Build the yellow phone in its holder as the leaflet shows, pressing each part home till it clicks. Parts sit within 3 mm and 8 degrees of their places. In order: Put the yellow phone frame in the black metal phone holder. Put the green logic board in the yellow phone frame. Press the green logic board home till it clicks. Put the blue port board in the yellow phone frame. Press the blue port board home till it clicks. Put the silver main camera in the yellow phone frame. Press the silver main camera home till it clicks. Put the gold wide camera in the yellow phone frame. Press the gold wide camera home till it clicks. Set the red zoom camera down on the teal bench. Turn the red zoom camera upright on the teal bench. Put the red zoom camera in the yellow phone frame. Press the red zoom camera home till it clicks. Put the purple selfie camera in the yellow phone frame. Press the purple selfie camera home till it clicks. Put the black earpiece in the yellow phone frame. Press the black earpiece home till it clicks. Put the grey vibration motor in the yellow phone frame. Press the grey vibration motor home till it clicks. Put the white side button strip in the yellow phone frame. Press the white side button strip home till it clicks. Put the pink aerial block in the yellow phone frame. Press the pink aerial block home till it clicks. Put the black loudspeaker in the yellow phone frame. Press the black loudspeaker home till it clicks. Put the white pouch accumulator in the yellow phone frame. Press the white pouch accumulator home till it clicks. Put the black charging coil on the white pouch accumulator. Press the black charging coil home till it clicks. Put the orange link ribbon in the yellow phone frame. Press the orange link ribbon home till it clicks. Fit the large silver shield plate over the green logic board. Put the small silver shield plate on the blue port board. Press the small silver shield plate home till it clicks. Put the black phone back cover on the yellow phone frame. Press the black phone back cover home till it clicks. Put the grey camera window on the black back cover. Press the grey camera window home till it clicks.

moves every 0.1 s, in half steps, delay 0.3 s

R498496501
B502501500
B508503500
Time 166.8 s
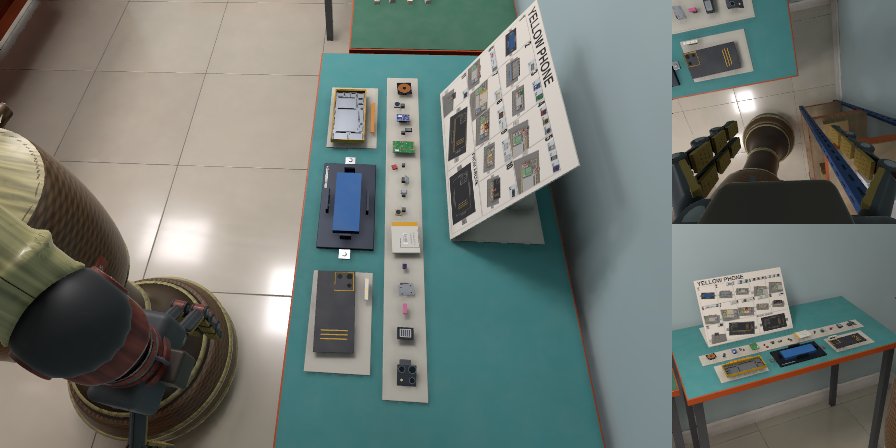C560 R450650278500600500480500402132e387507317

B517506500
R503500503 B524510501
B530512501
B534513501
B536514501
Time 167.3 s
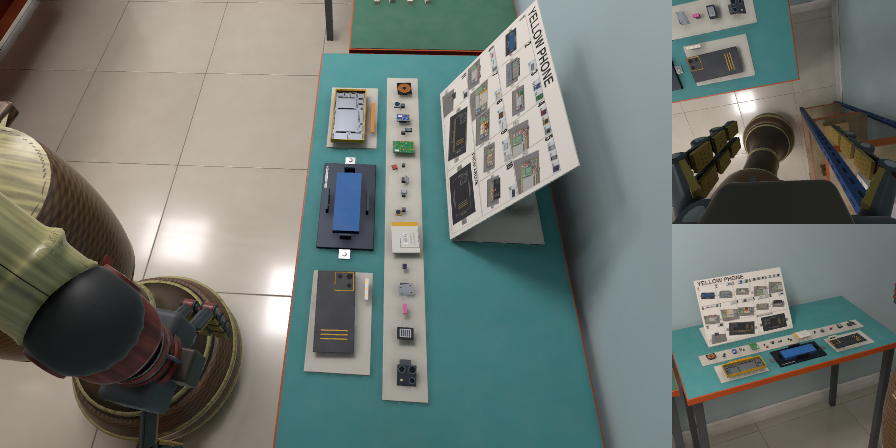C560 R454649278501600500480500402132e391507317

B535514501
B532513501
B528511501
B522509500
B514505500
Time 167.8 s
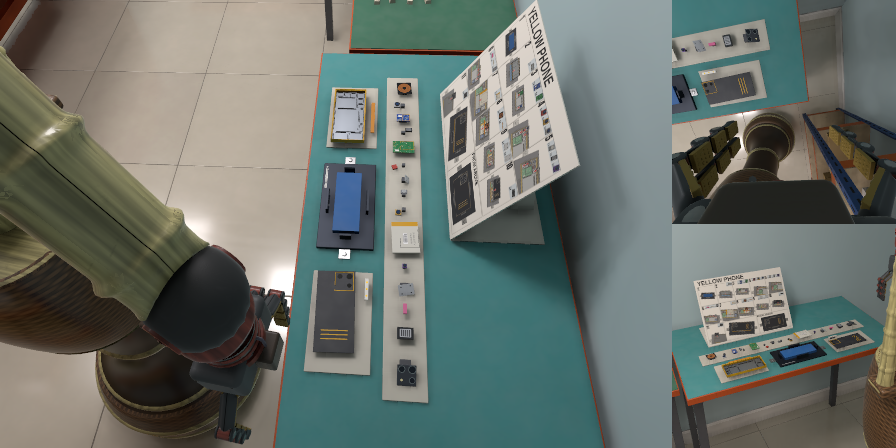C560 R476650283500600500480500402132e413507322

hold
hold
hold
hold
hold
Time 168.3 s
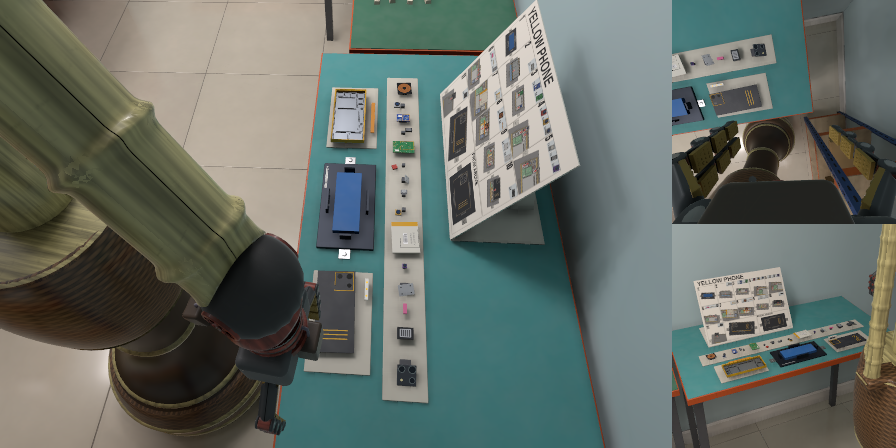C560 R483650284500600500480500402132e419506323

hold
hold
hold
hold
R498502501
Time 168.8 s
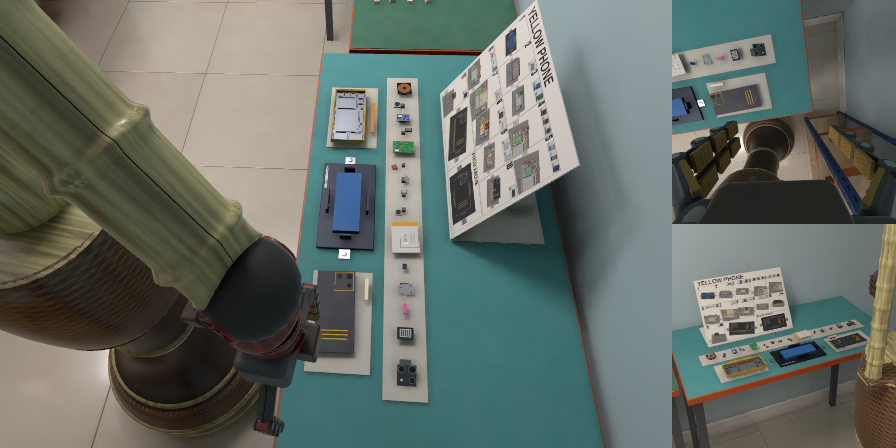C560 R483650284500600500480500402132e420507323

R498512501e508520497
R498528501e506536498
R499540503e506546498
R499548503e511550494
R498548501e511548494
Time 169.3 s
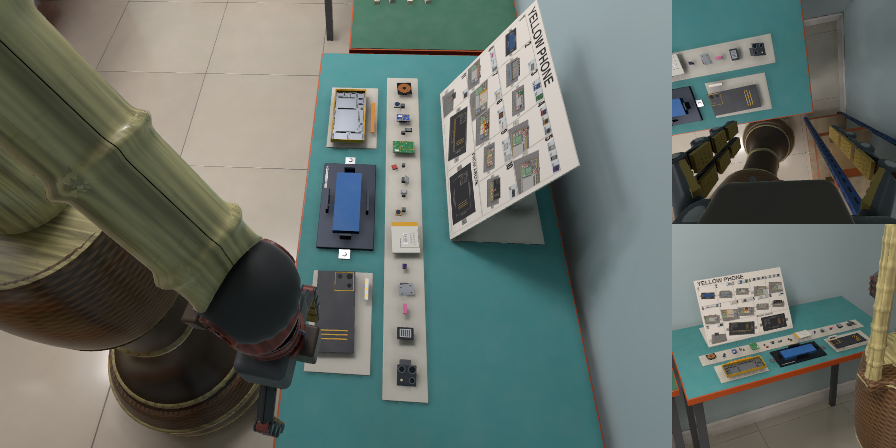C560 R483652284500600500480500402132e420508323

R498538501e508544497
R498532501e504542499
R498534501e504542499
R496538501e508544497
R498536501e506542498
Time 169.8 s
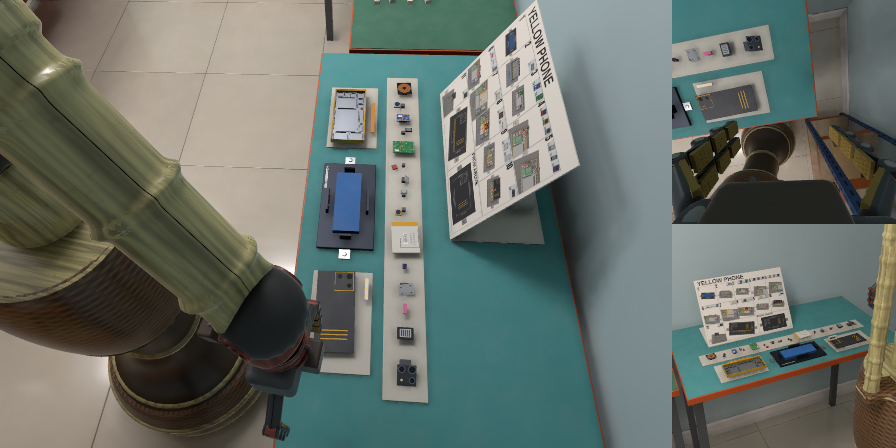C560 R483665284500600500480500402132e420522322

R498534501e506542498
R499534503e506542498
R499532503e504540499
R498524501e501538502
R498510501e498526501
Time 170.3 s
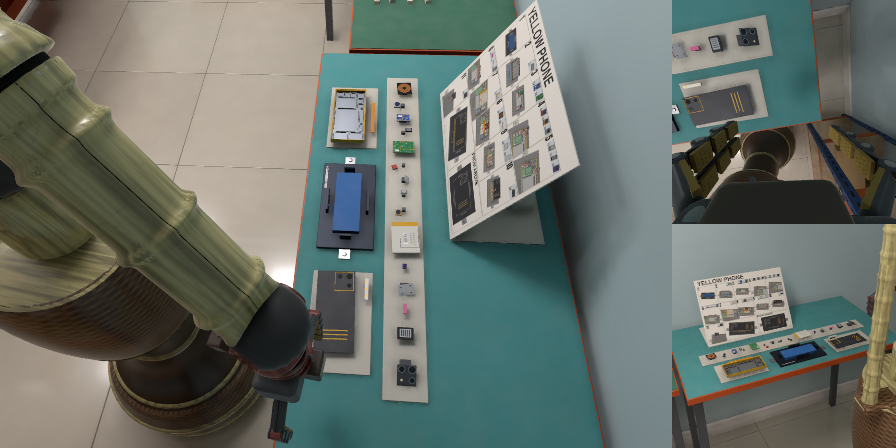C560 R483675284500600500480500402132e420530322

Re504512499
hold
hold
hold
R500492519500504500500
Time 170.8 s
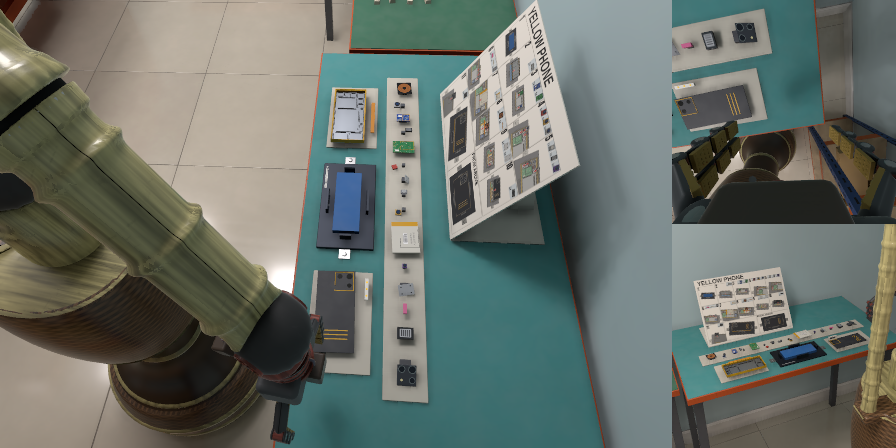C560 R483679284500600500480500402132e419537323

R504486543500510500460
R509486577500520500460
R512490604500526500460
R513496620500530500500
R514496624502530499460
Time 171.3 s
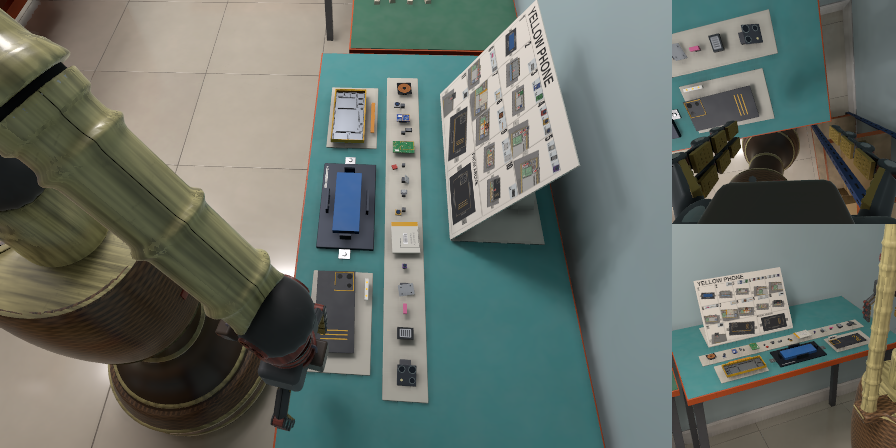C560 R484678290500600500475500403132e419536325

R514498622502530499463
R514496622502530499500
R514498624502532499500
R514498624504532499500
R514498622504532499500
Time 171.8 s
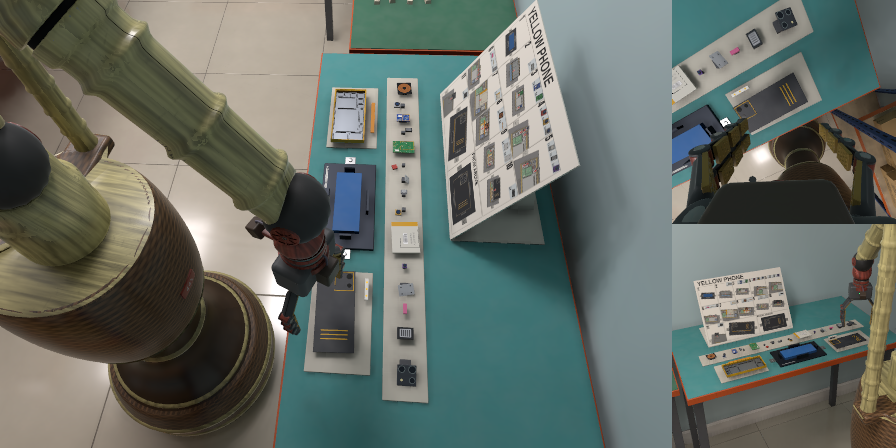C560 R488678325500600498446498416099e418533342

R514496622504530499500
R514496622504530499500
R514498622504532501500
R515498621504532501500
R515498621502532499500
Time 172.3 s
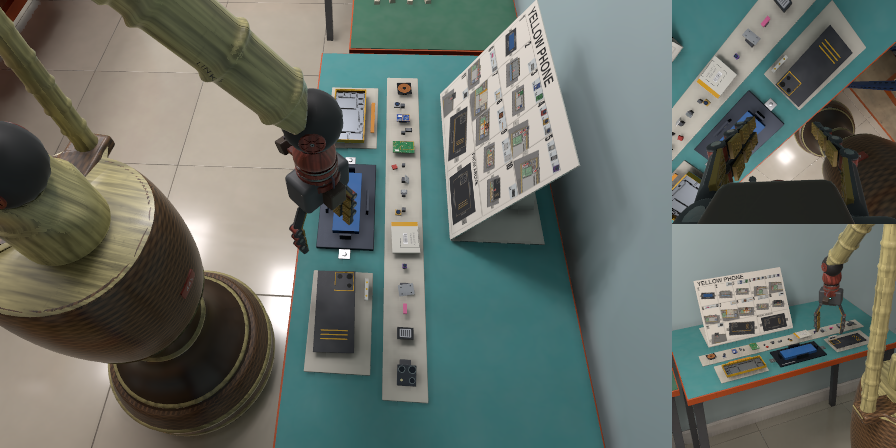C560 R491678355500600498426499433088e419533352

R515496621502532499500
R514496622504530499500
R514498622504530499500
R515498621502532499500
R516496623502532499500
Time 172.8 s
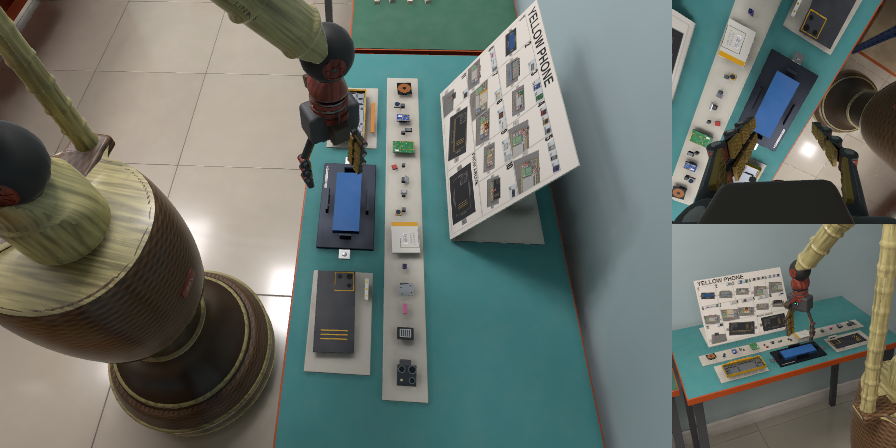C560 R495678389500600498409499458088e424536365

R516496623504532499500
R515500619504530499500
R514502616502530499500
R511506602502526499500
R511512583504520499500
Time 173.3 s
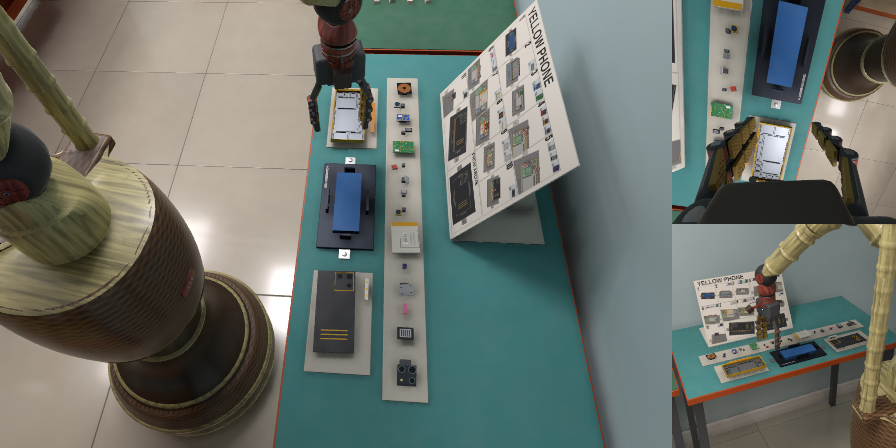C560 R499678422500600499401500486088e429541381

R507516552504514499500
R502518525502508499500
R499512509
R498508501
R499502498
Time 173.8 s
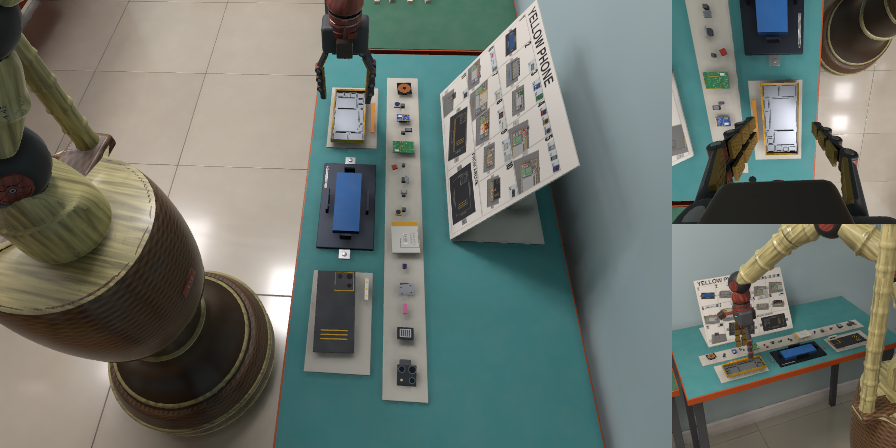C560 R502682444499600499400499505088e434550394

R499500498
hold
R497498499
hold
hold
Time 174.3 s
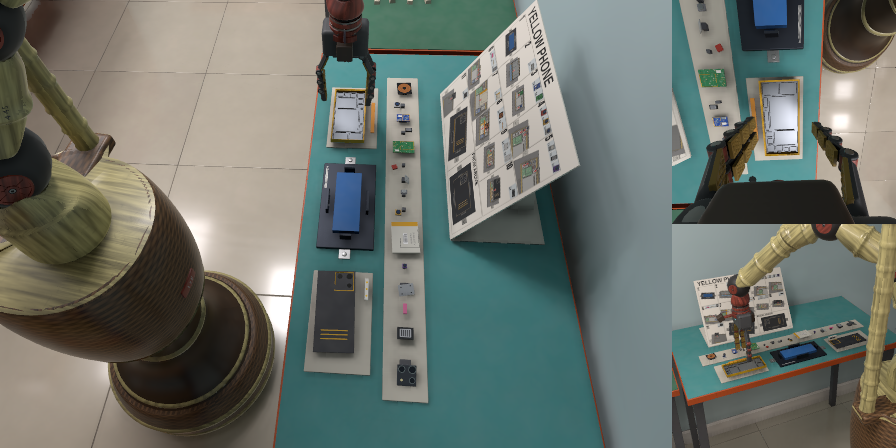C560 R502684445500600500400500506088e435551395

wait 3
R497494497
hold
R497494497
hold
hold
R497506499
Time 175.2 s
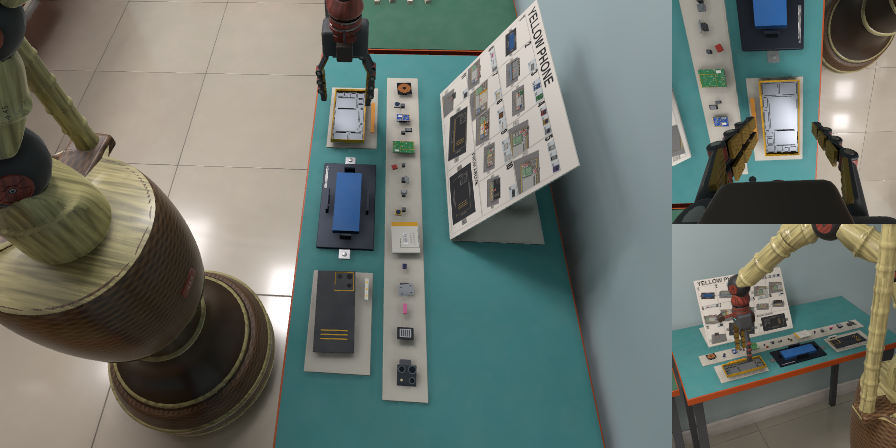C560 R502684444500600500400500506088e435551395

R497514499
R497518499
R497512499
R497508499
R497504499501500497485
hold
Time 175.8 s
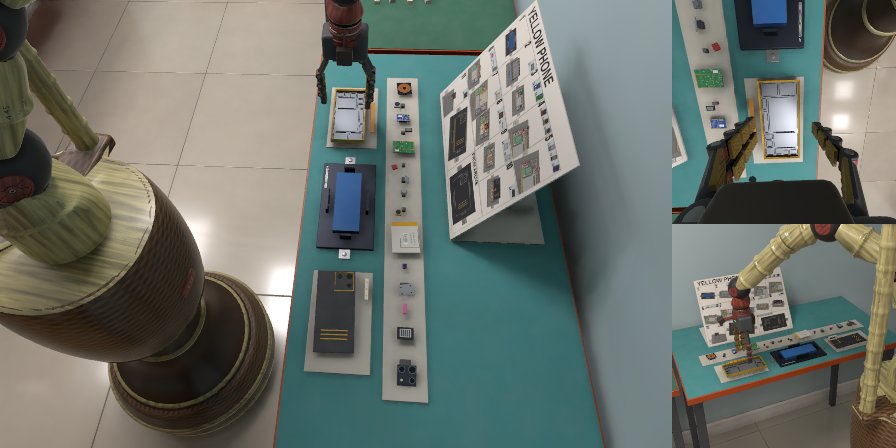C560 R502687445500600500400500506088e436553396

hold
hold
hold
hold
R499494498
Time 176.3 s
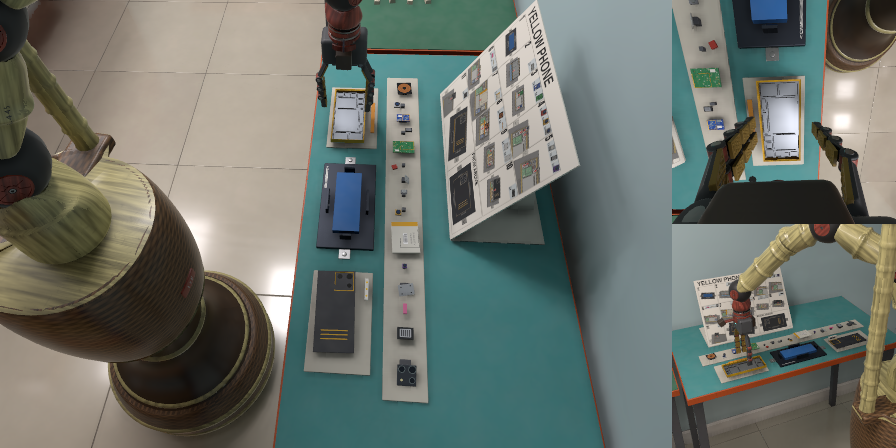C560 R502688445501600500400500506087e436553396

R498478494
R497458486
R497444453
R495444415
R494462388
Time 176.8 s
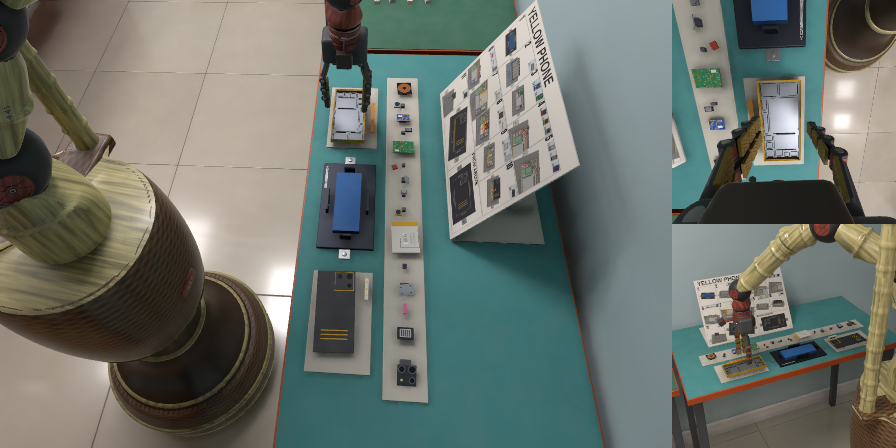C560 R502686444500600500400500506073e435551394

R495484377
R493496374
R493498374
R493500374
R493504378498500501500
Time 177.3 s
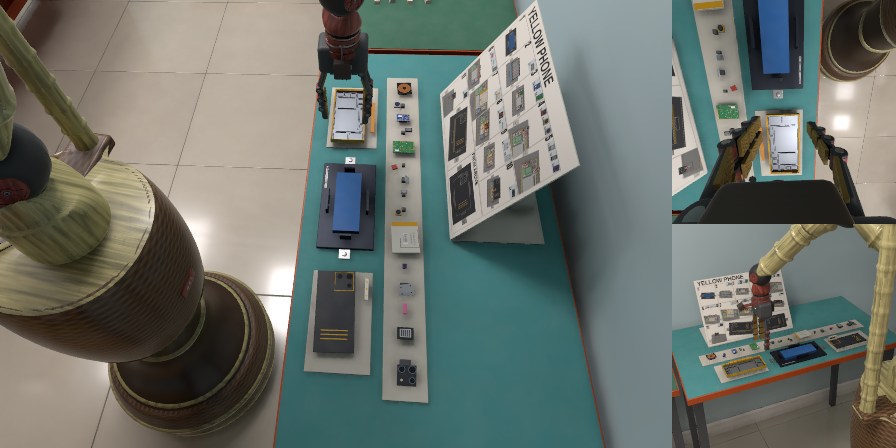C560 R502677422501600501400501506073e430542382

R494510394
R495514415
R497520446
R497522472498500501500
R496516489
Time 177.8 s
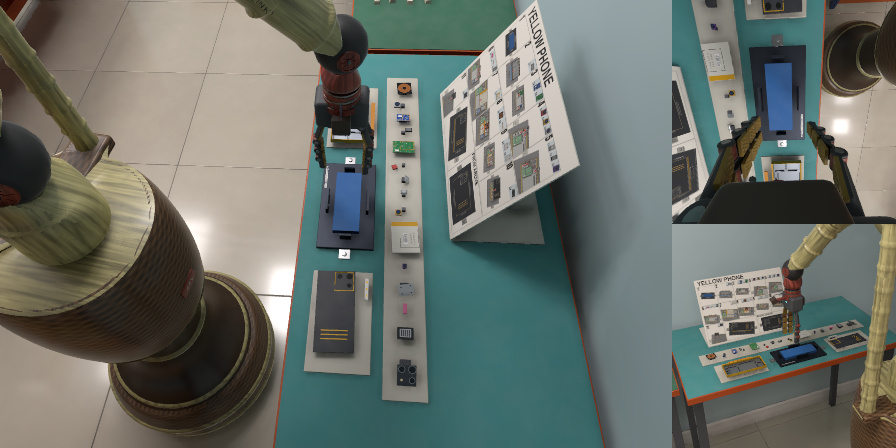C560 R501679388500600501400500506073e428538365

R499508496
R497502499
R497502499
hold
hold
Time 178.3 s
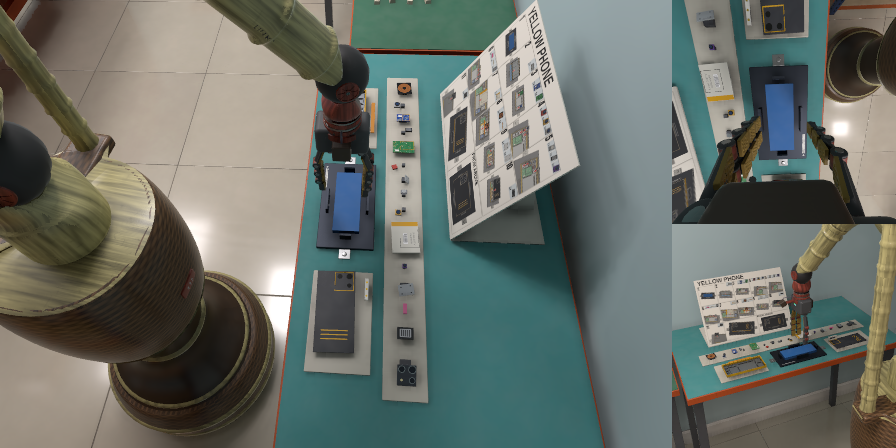C560 R501684382500600500400500506073e430539364

hold
R499490517
R501486540500500500515
R503486573
R504492600
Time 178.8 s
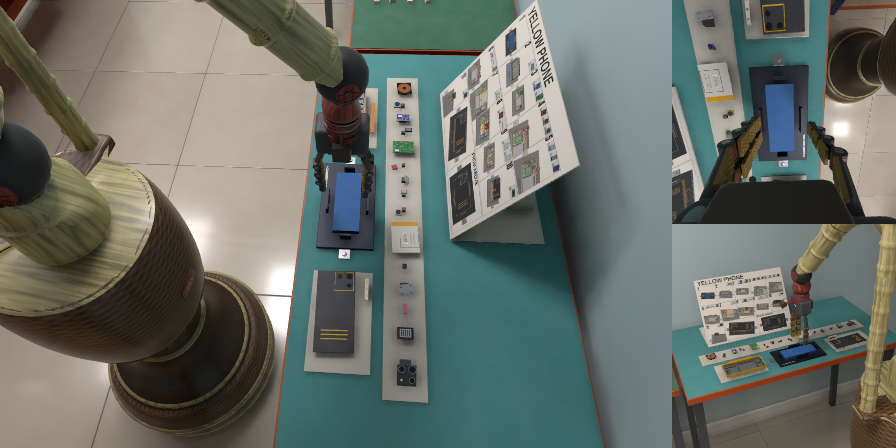C560 R501684382500600500400500506073e430540364

R505494616
R505496621
R505496621
R505498621502502499500
R506504618
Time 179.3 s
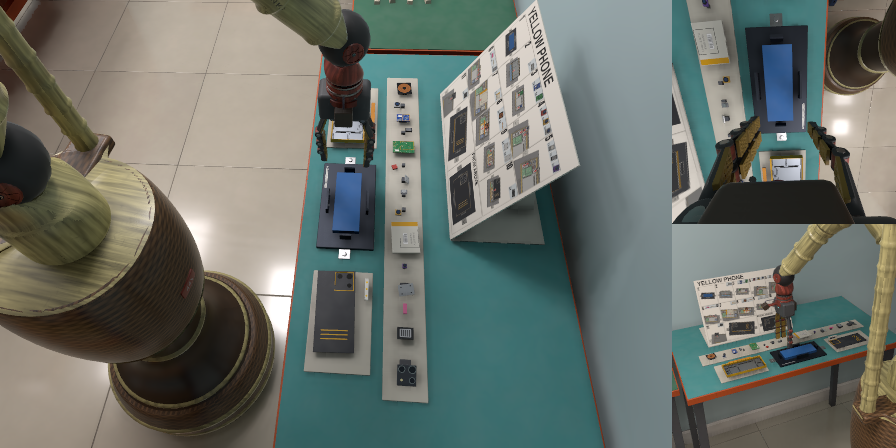C560 R502682403500600499400500506079e431542374

R507512614
R503528592
R503538566
R501536535
R498528513
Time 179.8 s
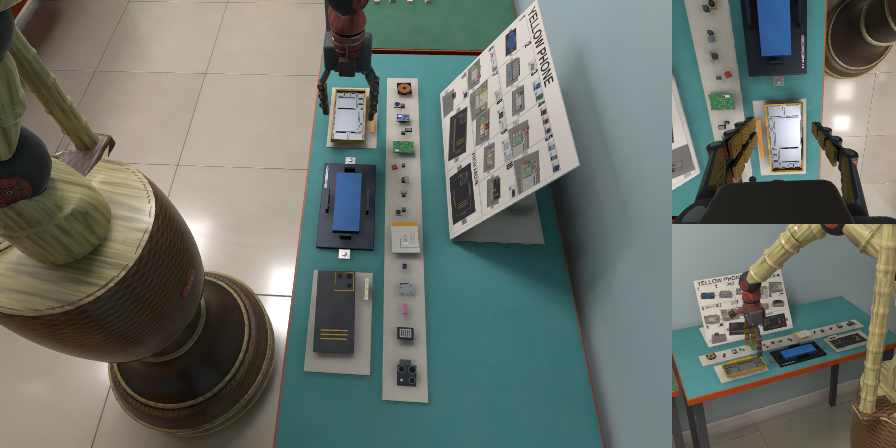C560 R504685439500600499400500507088e436552394

R498516501
R497508499
R499502498
R499502498
hold
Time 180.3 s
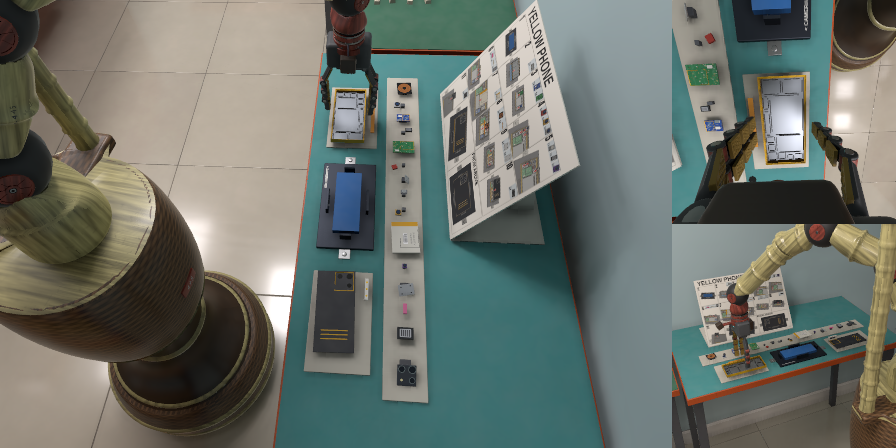C560 R504693446500600500400500507088e439557398

hold
R497496499
hold
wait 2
R497504499
R496512499499500498500
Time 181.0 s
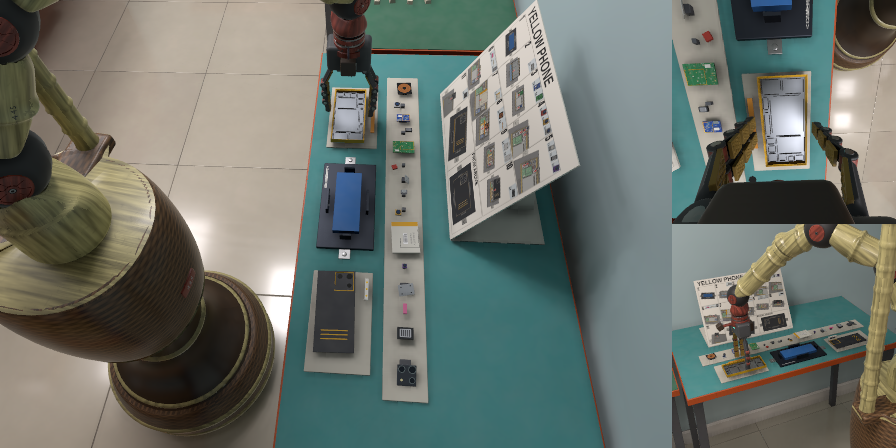C560 R504694446500600500400500507088e439557398

R496516499
R496512499
R497508499
R497504499500500500485
hold
hold
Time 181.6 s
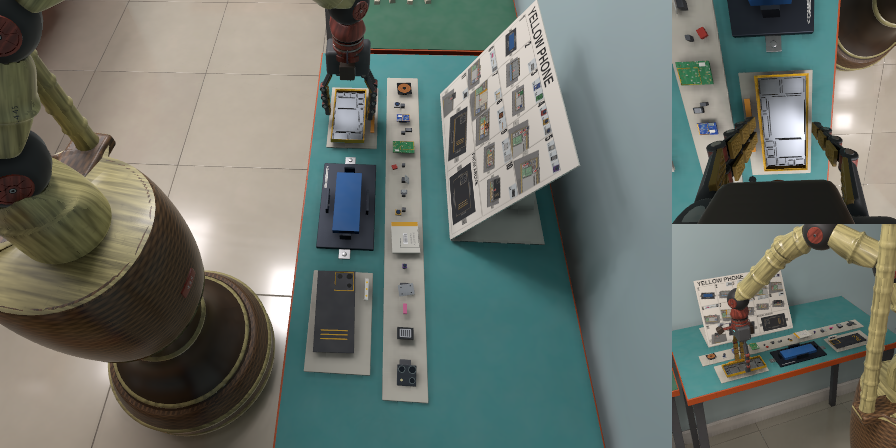C560 R504698446501600500400501507088e440559399

hold
hold
hold
hold
hold
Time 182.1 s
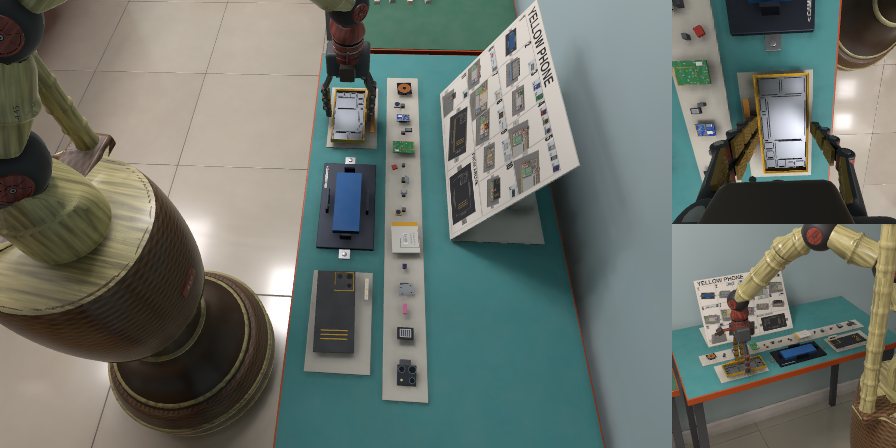C560 R504698446500600500400501507079e440560399

R497494497500500500493
R498478494
R497458486
R497444453
R495444415
R495460390
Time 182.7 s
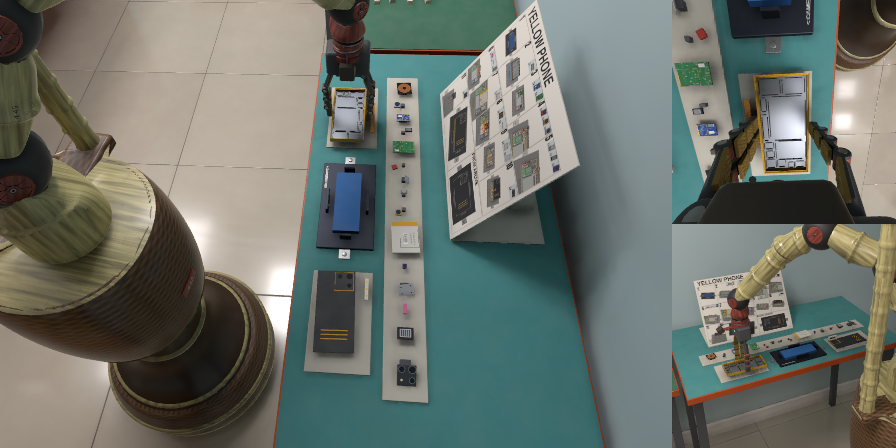C560 R504696446500600500400500507079e440559399

R495482377
R493496374
R493498374
R492498376
R493500380
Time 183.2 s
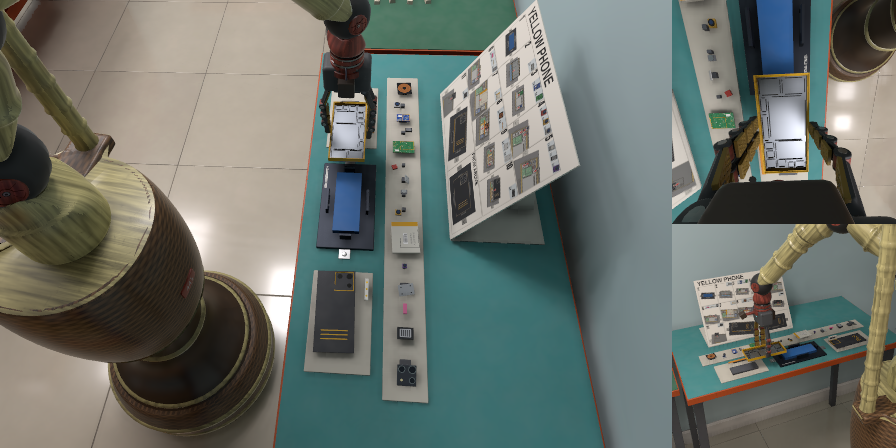C560 R503687417501600501400500507079e435546381

R494508394
R495516415
R497520446
R497520472
R496514489
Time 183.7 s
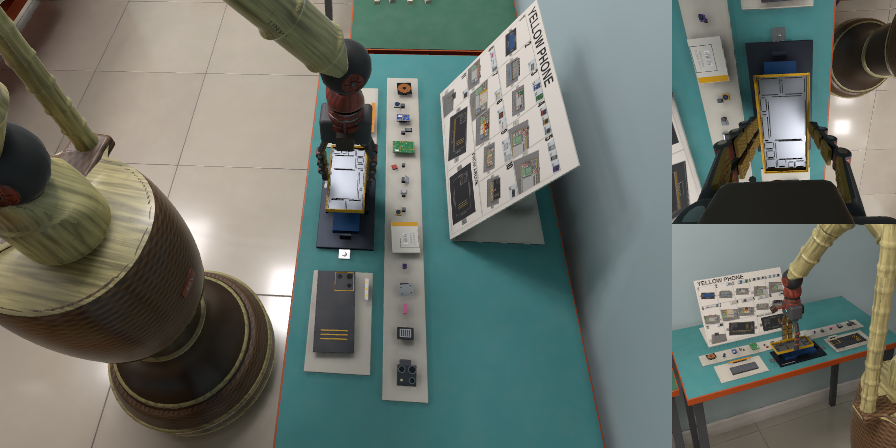C560 R502689387500600500400500507079e434543368

R497508497
R499502498
R499500498
hold
R497498499
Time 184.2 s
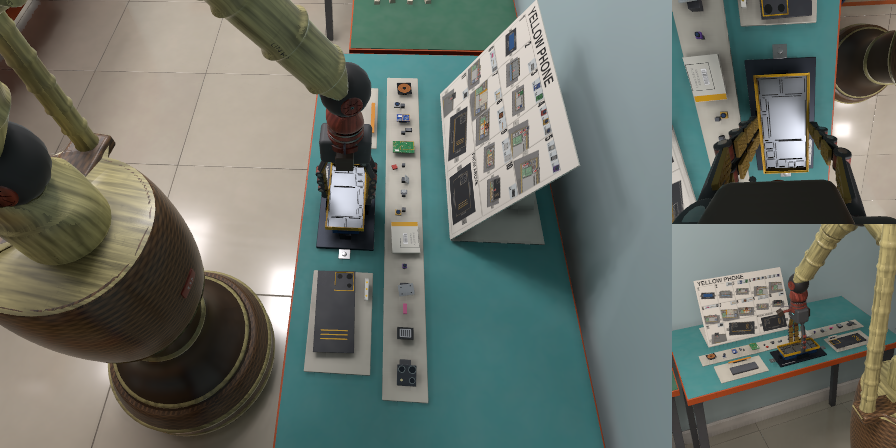C560 R502694384500600499400500507079e436545367

hold
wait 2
R499502498502500499500
R499508498
R497508497501500497500
R497504499501500497514
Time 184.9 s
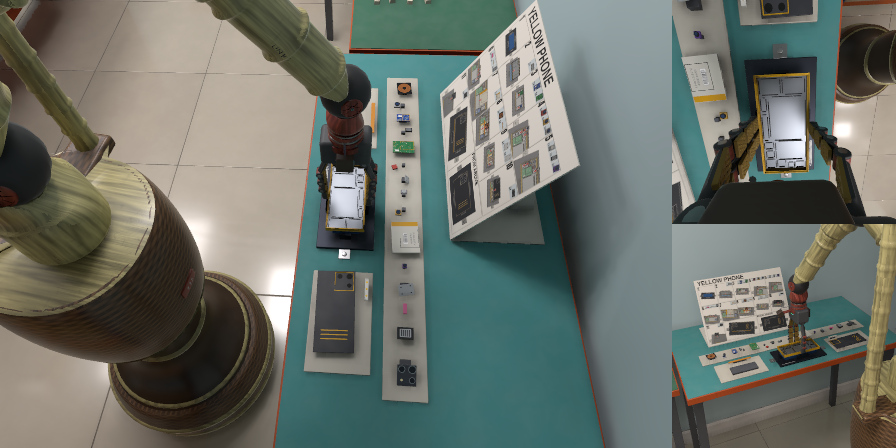C560 R502694384500600500400500507079e436545367

R497500499500500500505
R497498499500500500500
hold
R497498499
hold
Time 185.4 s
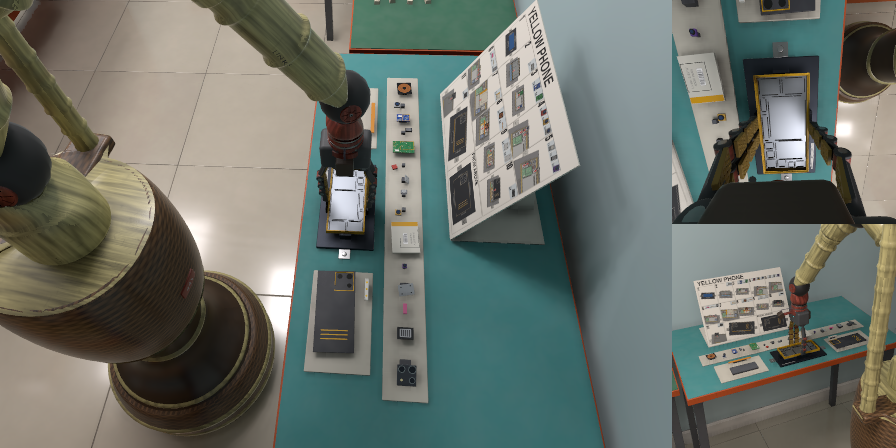C560 R502696383501600500400501507079e437546367

hold
hold
R500480500500498500500
R504466507500492500460
R523458530500464500500
R541464554500436500500
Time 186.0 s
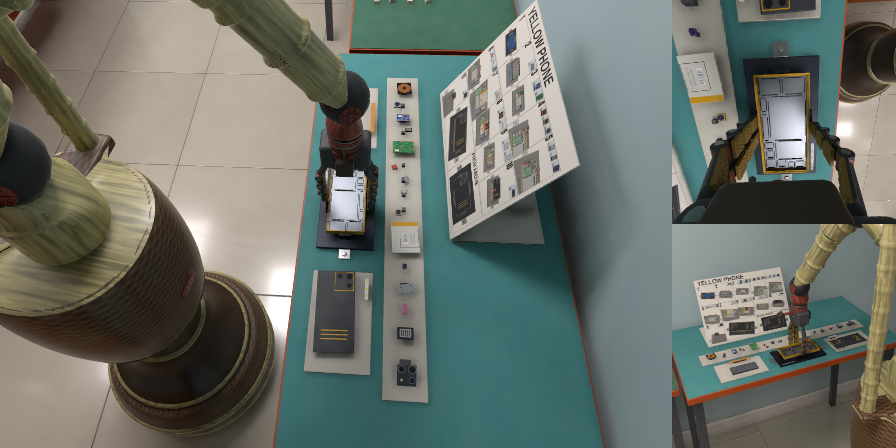C560 R502697383501600500400501507084e437546367

R557478569500416500500
R561492574500408500500
R562498576500408500500
R560496577502408499500
R558498573502408499500
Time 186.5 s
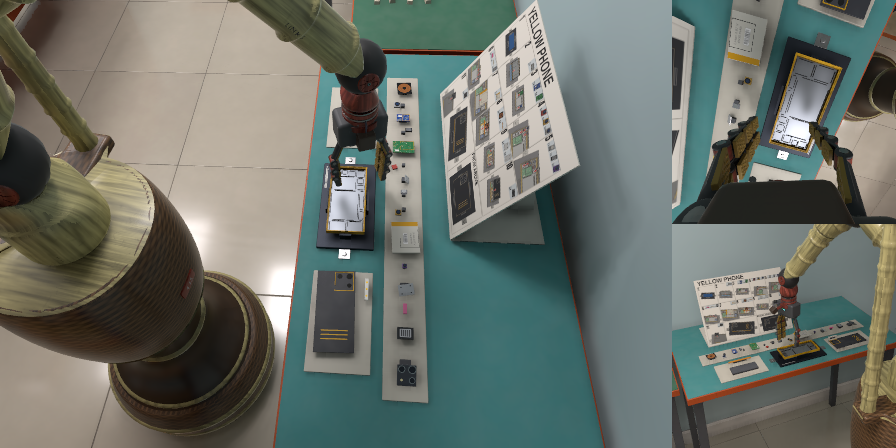C560 R511689394501600500406501465077e439547371

R555502568501414497500
R547512558501428497500
R534520545502444499500
R519522525502466499500
R507518508501486497500
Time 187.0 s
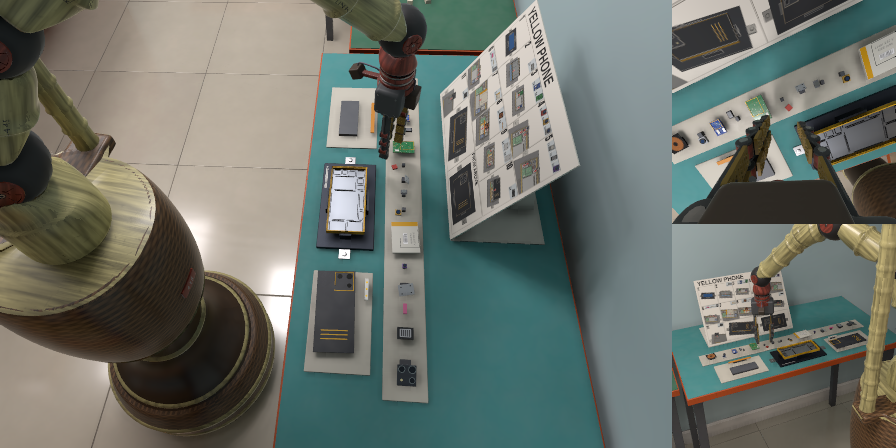C560 R527689414500600499465500406044e449557382

R500512500501496497500
R497506499
R497504499
hold
R497500499
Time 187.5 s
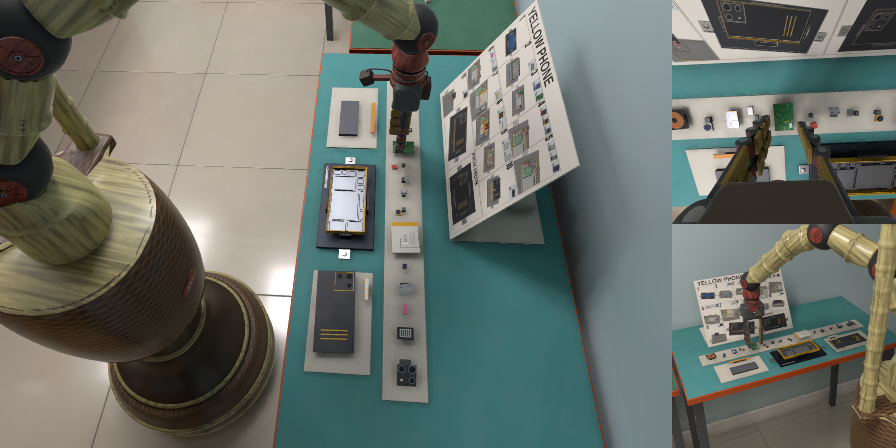C560 R532695421500600500493500400044e454565386

hold
hold
hold
R497504499
R499512498
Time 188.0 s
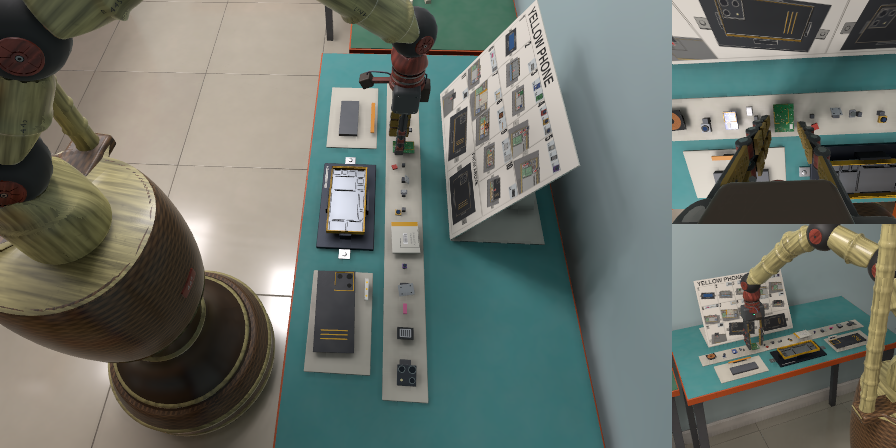C560 R532696421501600500493500400044e454565387

R499512498
R499506498500500500485
R497502499
hold
hold
hold
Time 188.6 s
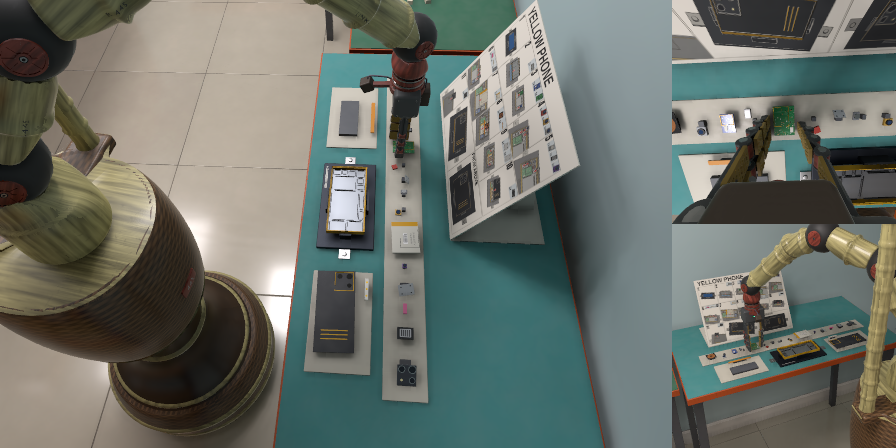C560 R533699421500600500493500400044e455567387

hold
hold
hold
R497492499
R495480497500500500493
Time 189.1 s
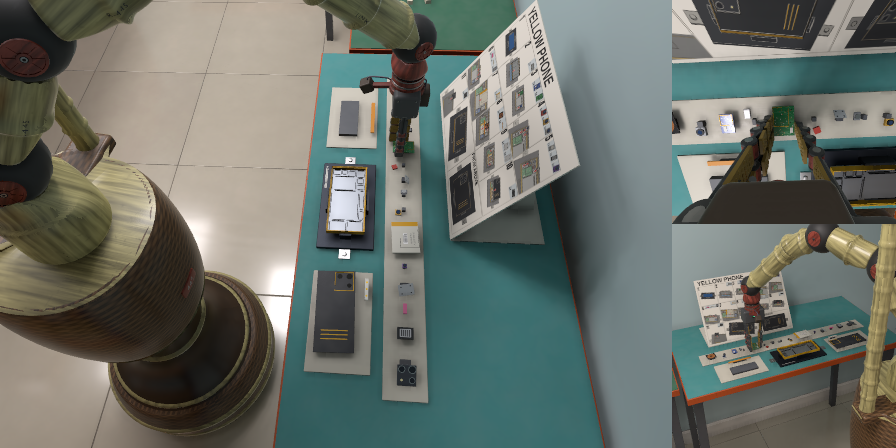C560 R533699422500600500493500400034e455567387

R491462492
R469448477501500504500
R444444458501500508500
R423460439502500512500
R411480431501500516504
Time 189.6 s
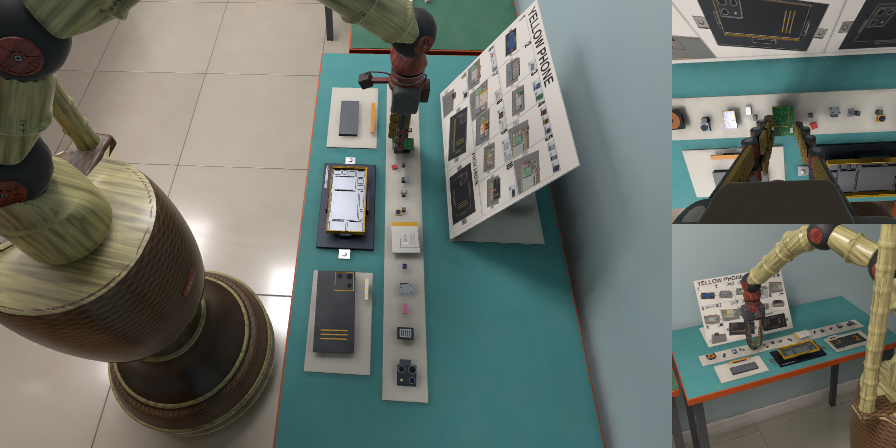C560 R531695421500600500493500400033e454565386

R409494429499500517500
R414498432499500517500
R426502443501500515500
R438504453500500513500
R458504468
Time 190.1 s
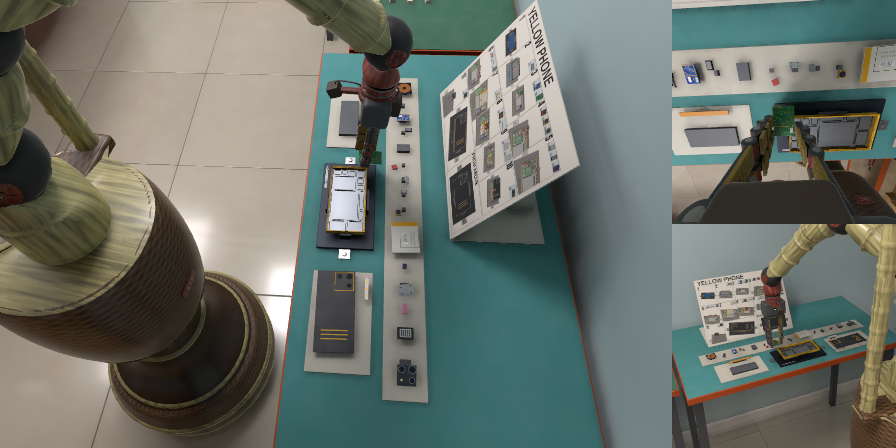C560 R508688402488599501493500400033e443550375

R474506479499500504500
R488506489
R494506496
R497504499
R498502501
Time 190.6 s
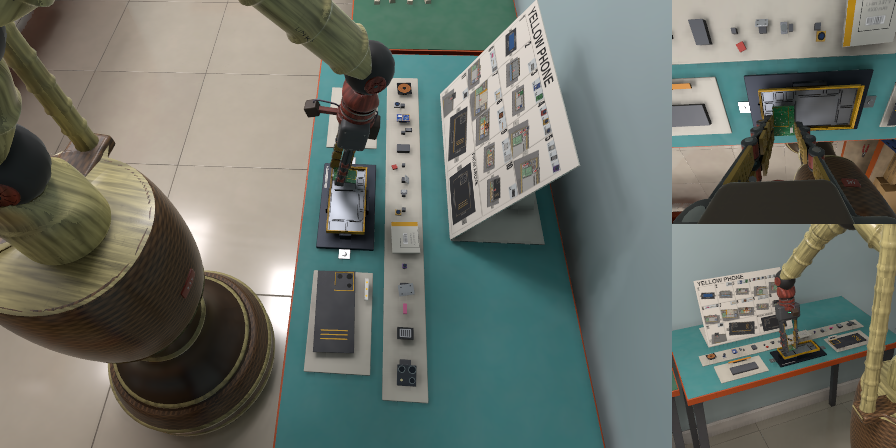C560 R499690395482598502493500400033e441548372

hold
hold
hold
R497504497501500502500
R497512497
R497512499503498501500
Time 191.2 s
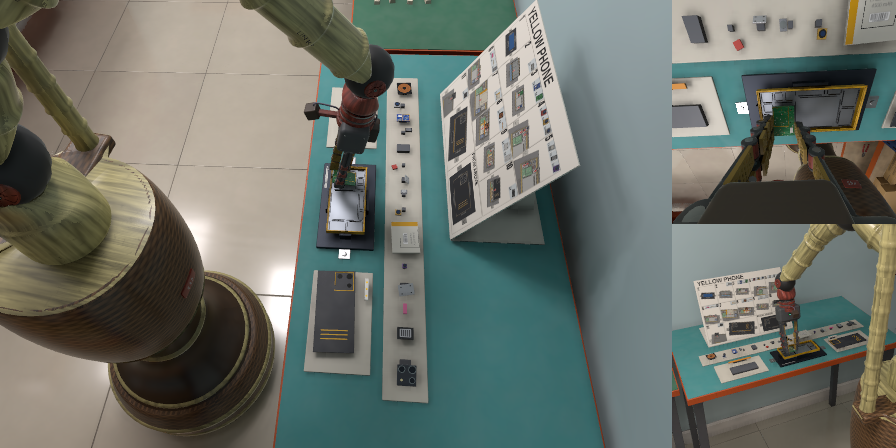C560 R499692395482598501493500400033e442549372

R499506498502498499515
R499500498500500500505
R497498499
hold
hold
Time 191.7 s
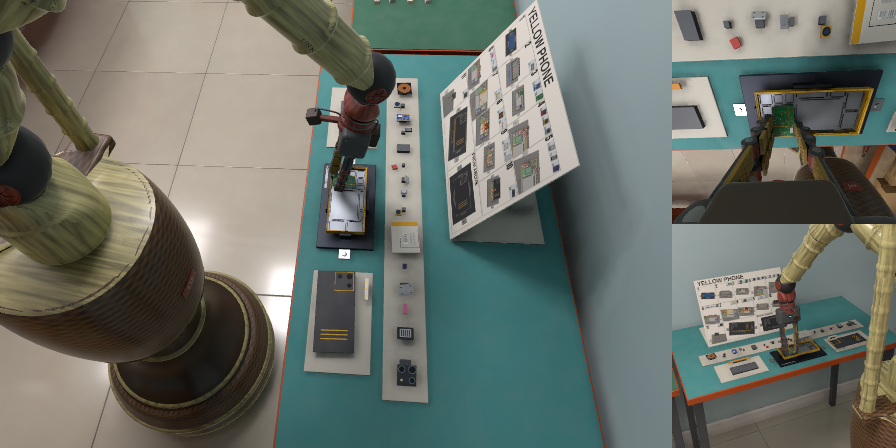C560 R499695394480598502493501400033e443551372

hold
hold
R497494499
R499490496501500497500
R502490487500500487500
R504494473497500478500
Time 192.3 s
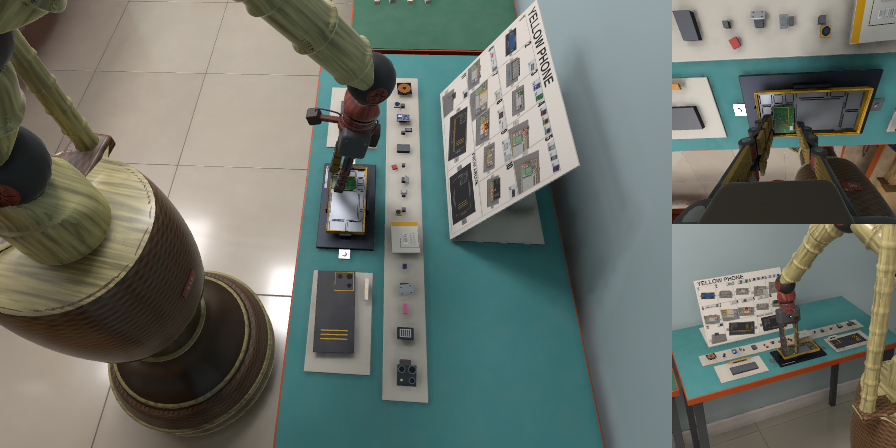C560 R499695395480598502493501400038e444551372

R502496468497500473500
R502498470497500473500
R502502480499500484500
R500506494498500494500
R502508499
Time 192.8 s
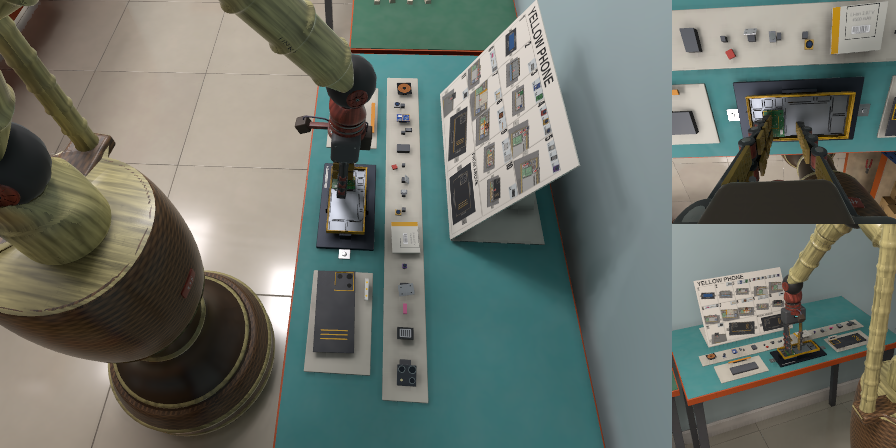C560 R500694389496600501493501400038e438547370

R498506501
R497504499
R497502497
R497494497
R497486497
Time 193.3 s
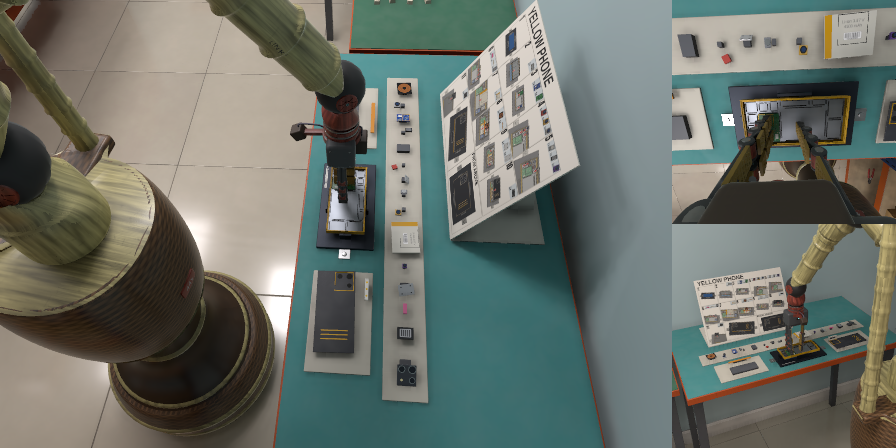C560 R500696388501600500493500400038e436546369

R497486499
hold
hold
hold
R504484505
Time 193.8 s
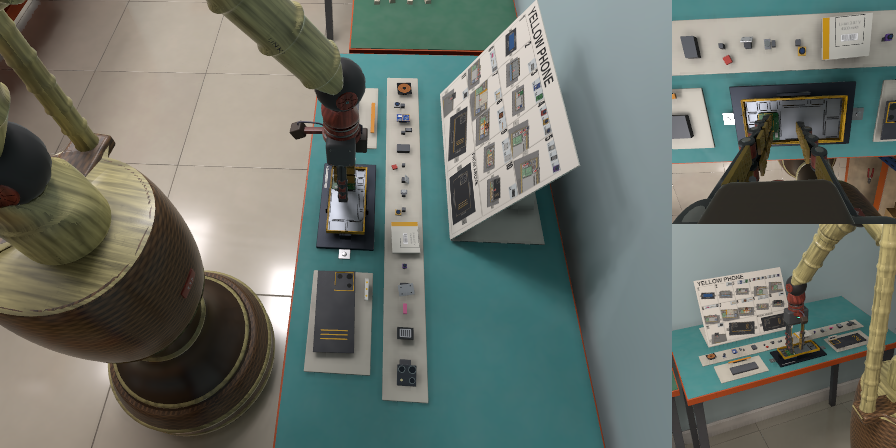C560 R500694388501600500493500400038e435545369

R512472517500500500493
R532470544
R548478568
R562486583
R567492587
